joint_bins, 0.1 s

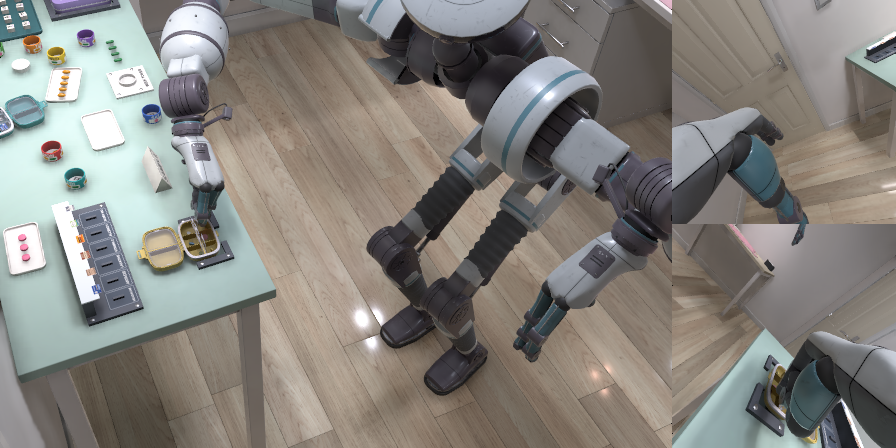R joints 111 73 -82 124 98 -36 -40, 643 -187 841, 32 17 -93, 19 95 23, 0, tips 30 54 100, 26 59 153, 8 54 93. L joints -10 71 92 132 94 -98 24, 420 511 1088, 0 0 -100, -100 0 0, 119, tips 21 14 152, 30 -130 154, 6 -130 154. Torso joints 287. Base. Camera 1146 823 2066, -44 -50 -74, -79 62 4

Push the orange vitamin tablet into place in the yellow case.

127 128 128 128 127 129 128 0 128 128 128 128 128 128 128 128 128 128 128 128 128 128 128 128 255 128 128 128 128 128 128 128 128 128 128 128 128 128
